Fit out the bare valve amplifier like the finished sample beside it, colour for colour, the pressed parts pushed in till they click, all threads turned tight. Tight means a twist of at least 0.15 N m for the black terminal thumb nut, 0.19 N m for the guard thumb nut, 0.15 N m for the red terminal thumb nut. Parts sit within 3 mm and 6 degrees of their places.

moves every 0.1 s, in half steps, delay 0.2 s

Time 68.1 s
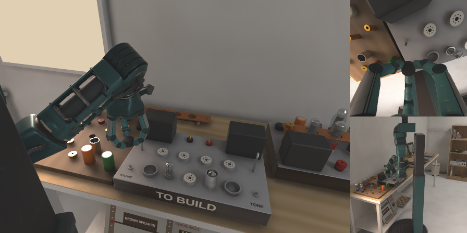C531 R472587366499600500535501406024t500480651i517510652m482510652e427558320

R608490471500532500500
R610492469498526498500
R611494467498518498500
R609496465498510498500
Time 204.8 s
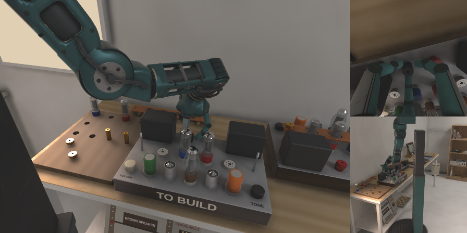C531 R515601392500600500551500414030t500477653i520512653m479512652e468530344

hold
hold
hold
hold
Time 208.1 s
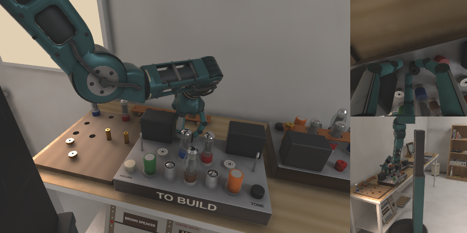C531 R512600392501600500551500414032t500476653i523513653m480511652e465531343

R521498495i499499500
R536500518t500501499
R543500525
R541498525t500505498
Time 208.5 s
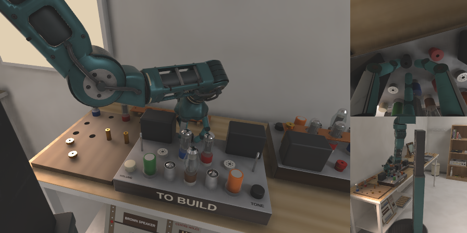C531 R514600387500600500552500414032t500473654i520512653m480512653e466531341

R515500523t500506498
R485500520
R462498520t500500501
R452498521t500499501m501499499
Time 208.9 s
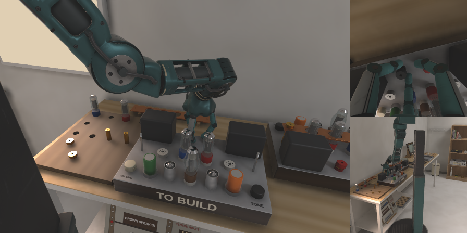C531 R519601392500600500551500414029t500477652i520511652m479512653e472527346

R464500512m505497498
R481500495m506497498
R495502469m502499499
R501502454
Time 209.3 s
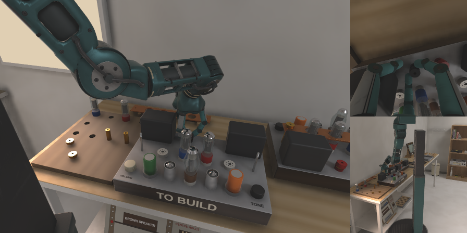C531 R512600395501600500552499414030t500477653i520512652m479512653e467530345

R503502454m499500500
R505500468
R521498495
R536500518t500501499
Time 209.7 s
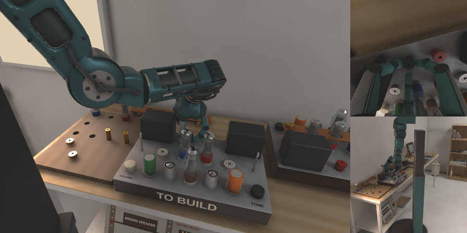C531 R512601387500600500551500414030t500476653i521512653m480511652e464532341

R545500525
R541498525t500505498
R513500522t500506498
R485500520t500502499
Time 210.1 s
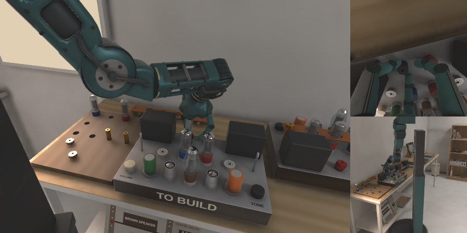C531 R518600390500600500552500414031t500474653i519511652m480512652e470529344

R464498521t500500501
R452498523t500499501
R462500512m505497499
R481500495m506497498
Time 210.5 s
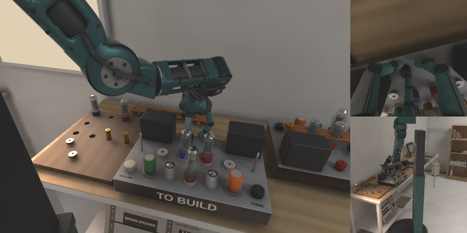C531 R516600393500600500552500414033t500477652i520512652m475515654e470528346

R495502469m502499500
R501502454
R503502454
R505502468
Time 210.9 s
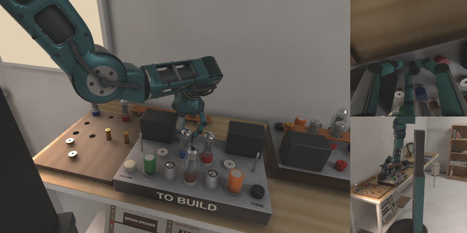C531 R512600392501600500552500414032t500477653i523513653m480512652e465531343

R521498497
R536498518
R545500525t500503499
R541500525t500505498
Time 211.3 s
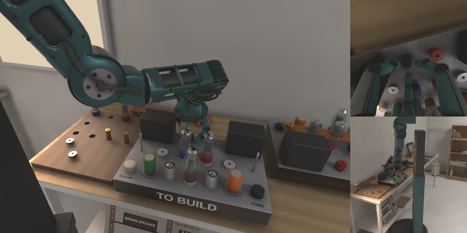C531 R514600387500600500552500414032t500473654i521512653m480512653e466531341

R513500522t500506498
R485500520t500502499
R464498521t500499500
R454498523t500499500
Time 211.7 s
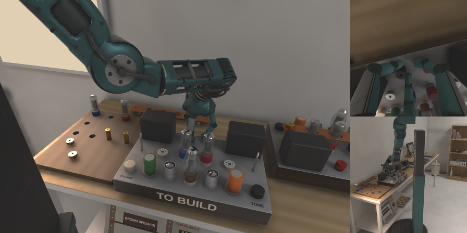C531 R519601392500600500551500414029t500477652i520511652m479512653e472527345

R461500514m505497498
R479500495m506497497
R493502468
R501500454m501500500
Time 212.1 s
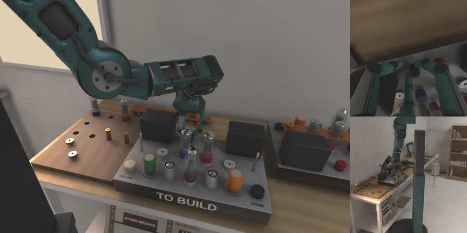C531 R512600395501600500552499414031t500477652i520512652m479512653e467530345

R505502454
R507502469m499501501
R521498497
R532498517
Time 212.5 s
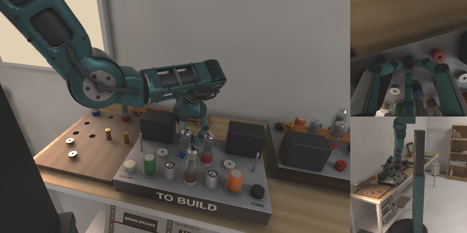C531 R513601387500600500551500414031t500476652i521512653m480512652e464532341

R520500525
R502500523t500505499
R494500511t500505499
Rt500501500
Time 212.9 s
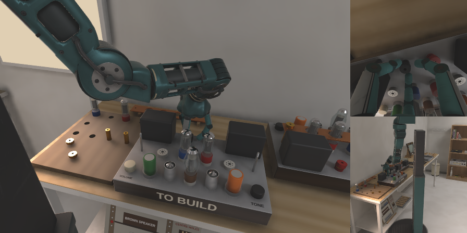C531 R515600390500600500552500414031t500475653i521512653m480512653e468530343

hold
hold
Rt500499500
hold
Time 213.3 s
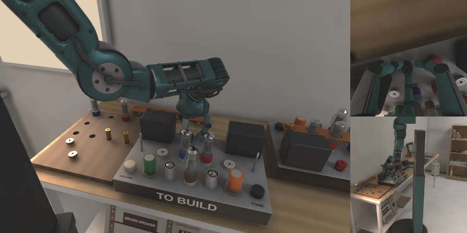C531 R515600391500600500551500414030t500477652i521512653m480512653e468530344

hold
hold
hold
hold
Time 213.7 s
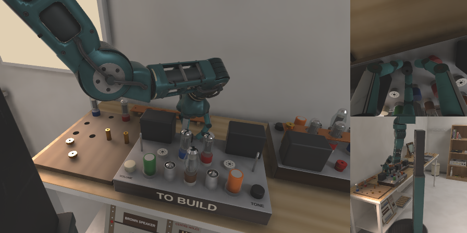C531 R515600391500600500551500414030t500476652i521512653m480512653e468530344

hold
hold
R509500509
R513500518
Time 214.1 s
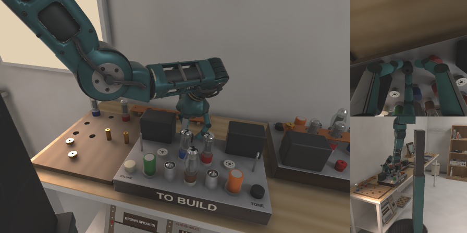C531 R515600391500600500551500414030t500476652i521512653m480512653e468530344

R494500523
R474500522m503498499
R470500509m506496498
R481500491m507496498
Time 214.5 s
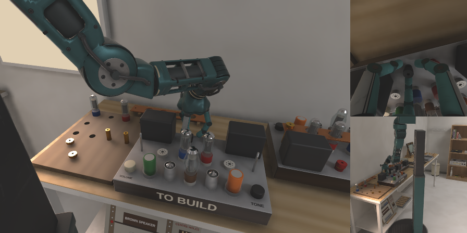C531 R515600394500600499552500414034t500476652i521512653m474515654e469529346

R491502468m503498499
R499500455
R503502456m499500500
R507502469i497498499
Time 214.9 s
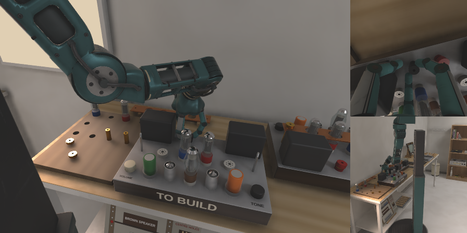C531 R512600392501600500551500414032t500476652i523513653m481511652e465531343

R521498495
R534498516
R543500525t500503499
R540500527t500506498
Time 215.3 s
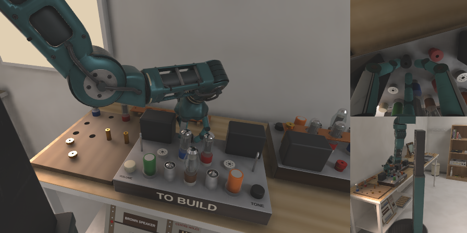C531 R514600387499600500552500414032t500473653i520512653m480512652e466532341

R513500522t500507498i501500500
R485500520t500502499
R464498521t500500501
R452498521t500499501
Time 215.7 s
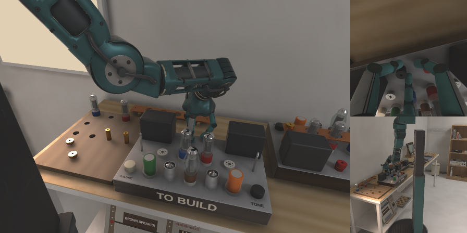C531 R519601392500600500551500414029t500478652i520511652m480512652e472527345

R459500514
R479502495t500499500m506496498
R494502471m502499499
R501500454
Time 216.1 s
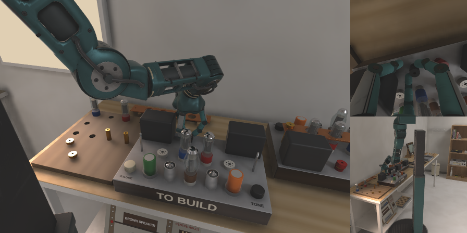C531 R512600395501600500552499414031t500477653i520512652m479512653e467530345

R505502454
R507502469i497498499
R521498497m500500501
R534498516i499500500
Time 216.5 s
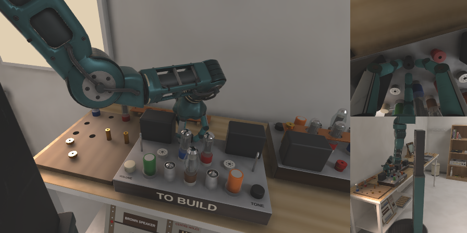C531 R512601387500600500551500414031t500476653i521512653m480512652e464532341

R543500525t500503499
R540500527t500506498
R515500523t500507498
R483500520t500502500
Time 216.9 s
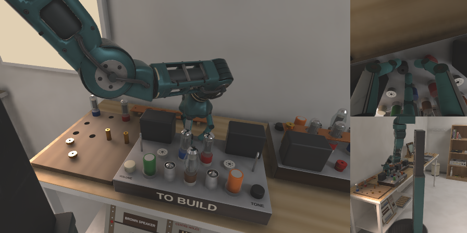C531 R518600390500600500552500414030t500474653i519511652m480512653e470529344

R462498520t500499500
R452498523
R449502514m503498498
R464502500
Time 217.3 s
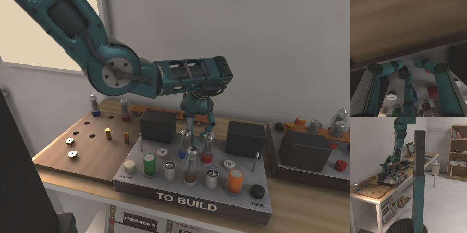C531 R518600393502600499551498414032t500477652i520512653m476514654e470528346

R486500475m504498498
R501500456m501500500
R509502453
R510502463i496498498
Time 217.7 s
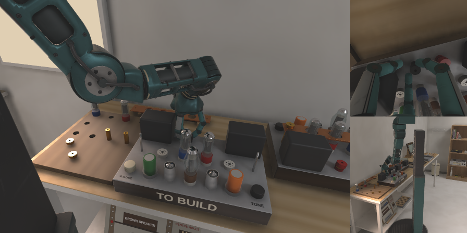C531 R511600392501600500552499414033t500476652i523514654m480512652e465531343

R522498491i498499499
R530498515
R520500525t500504499
R508498528t500505499
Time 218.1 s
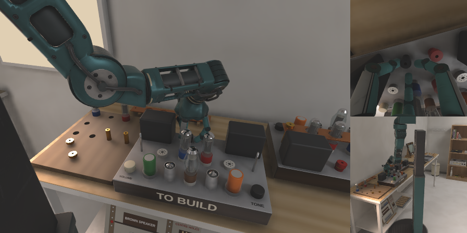C531 R514600387499600500552500414032t500473653i520512652m480512653e466531341

R496502514t500505499
Rt500501500
R496498499
Rt500499500
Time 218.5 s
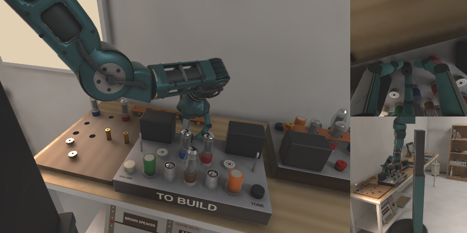C531 R515601391500600500551500414029t500478652i520512652m480512653e468530343

hold
hold
hold
hold
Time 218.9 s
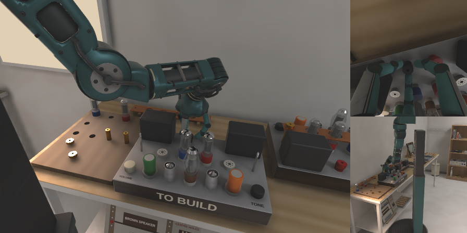C531 R514600391500600500551500414029t500477652i520512652m480512653e468530344

R496500499500498500500
R494500499500496500500t500502500i498499500m503499500
R494500499t500504500i496498500m504497500
hold
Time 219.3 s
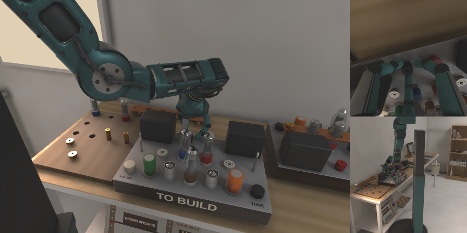C531 R514600391500600500552500415029t500477652i520511652m480512653e467530344

Rt500504500i496498500m505497500
Rt500504500i496498500m505497500
Rt500504500i501500500m500500499
Rt500504498i494497497m507496496
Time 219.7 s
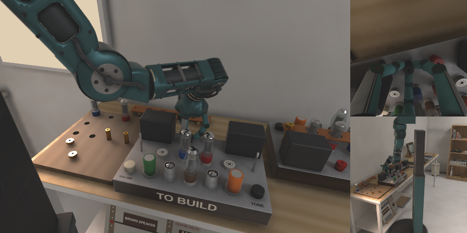C531 R514601391500600500553500415021t500481652i517510652m484509653e467530343

Rt500513493i482490489m519489488
Rt500521488i473484481m528484481
Rt500516491i478487486m523487485
R500498500500504500500i479488487m522487486
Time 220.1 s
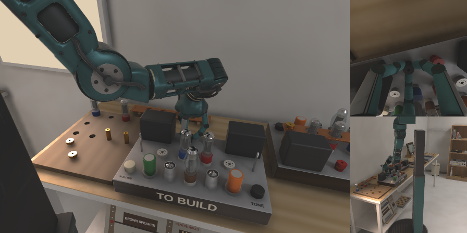C531 R514601391500600500553500415018t500483652i515509652m485509652e467530343

R500498500500524500500
R500498500500546500500
R500498500500556500500t500517491i479488487m523487485
R500498500500558498500t500520489i476486484m526485482
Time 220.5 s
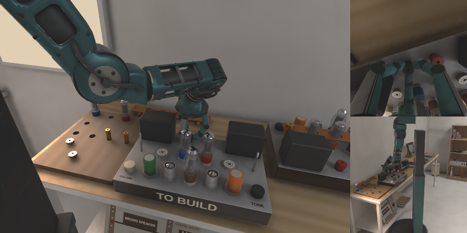C531 R514601391500600500543500409017t500483652i514508651m485508652e466531343

R502498502500558498500t500523487i473485481m529484479
R502498502502554500500t500524486i472484480m530483478
R504498501502536498500
R504498499500514498500t500522487i471483479
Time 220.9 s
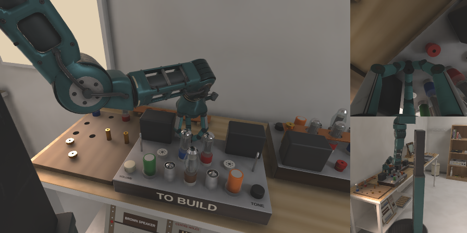C531 R514601391500600500502500400016t500484651i515509652m486508652e459534340

hold
hold
Rt500511494i484491491m516491491
Rt500501500i499500500m501500500
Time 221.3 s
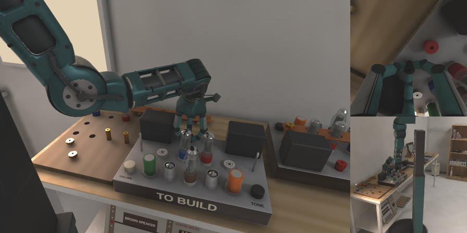C531 R514601391500600500492500400016t500484651i516509652m486508652e457535339

Rt500499500i501500500m499500500
Rt500499500i501501500m499501500
Rt500499499i502501500m499500499
Rt500498499i502501500m499500499
Rt500497499i502501500m499501499
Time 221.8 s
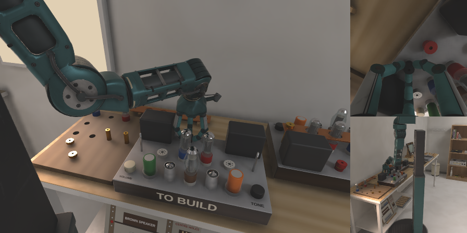C531 R514600391500600500492500400021t500482652i517510652m484509653e457535339

hold
Rt500499500
hold
Rt500501500
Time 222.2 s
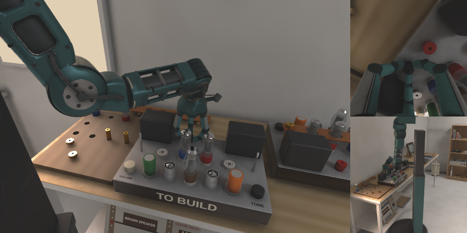C531 R514600391500600500491500400026t500479651i519511652m482511652e457535338

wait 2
R498490500
R498478500t500499501i501501500m499501500
R500460500t500498501
R498442500t500497501i500500501
R492426501500492500500t500499501m499500501
